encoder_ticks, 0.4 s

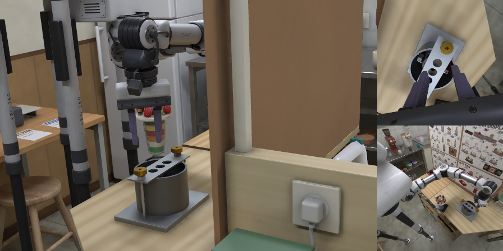R joints 16 98 82 85 81 99 136, 531 -481 187, -1 1 -100, -85 -53 0, 39. Torso joints 663. Base. Camera 1065 -1463 551, -39 87 -29, 92 39 -6
2226,3168,2980,3016,2974,3177,3598,39,663,0,0,2048

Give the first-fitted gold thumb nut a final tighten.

2277,3150,3013,2965,3001,3144,3527,39,663,0,0,2048
